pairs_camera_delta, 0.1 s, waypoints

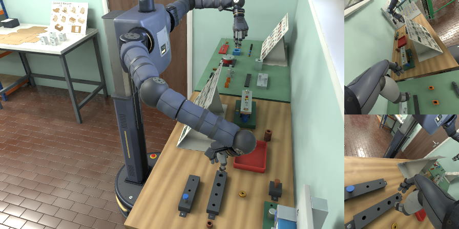R 166 183 1018, 2 80 60, -33 -56 76, 33, tips 15 23 125, 24 70 126, 7 71 125, -10 40 66, -21 39 60. L 369 -418 1614, 4 83 56, -2 -56 83, 57, tips 15 -11 124, 24 -82 125, 6 -83 126, -10 -40 66, -21 -40 59. Base. Camera 1672, -4 -83 -56

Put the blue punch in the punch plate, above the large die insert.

R: position x=-82 y=+38 z=-37 rotation rx=+0.3 ry=+10.6 rz=+7.6 grip=-1 thumb thumb_x=+0 thumb_y=+0 thumb_z=-1 index index_x=+0 index_y=+0 index_z=-1 middle middle_x=+0 middle_y=+0 middle_z=+0 ring ring_x=+0 ring_y=+0 ring_z=+0 little little_x=+0 little_y=+0 little_z=+0 | L: position x=-1 y=-1 z=+0 grip=-1 thumb thumb_x=+0 thumb_y=+0 thumb_z=+0 index index_x=+0 index_y=+0 index_z=+0 middle middle_x=+0 middle_y=+0 middle_z=+0 ring ring_x=+0 ring_y=-1 ring_z=-1 little little_x=+0 little_y=+0 little_z=+0 | base forward=+0 left=+0 turn_left=-0.1
